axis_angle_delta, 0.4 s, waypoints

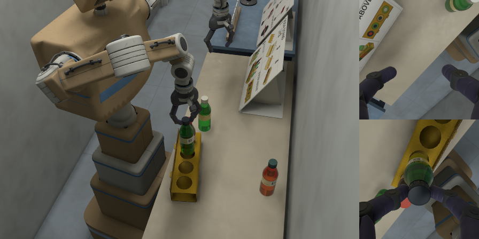R 338 -70 1022, 0 0 -100, -74 -67 0, 21, tips 0 -19 145, 0 19 146. L 330 291 1096, 0 0 -100, -63 -78 0, 58, tips 0 37 146, 0 -37 147. Base. Camera 711 -855 1916, -32 62 -72, 91 41 -5

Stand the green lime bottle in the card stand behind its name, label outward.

right position: 0.1 -0.4 -1.7; rotation: 0.05 0.22 -0.97 0.1; gripper: 0.7; thumb: 0.0 2.6 -1.3; index: 0.0 -3.9 -2.2
left position: 0.0 0.0 0.0; gripper: 5.8; thumb: 0.0 0.0 0.0; index: 0.0 -0.1 0.0
base: 0.0 0.0 0.0
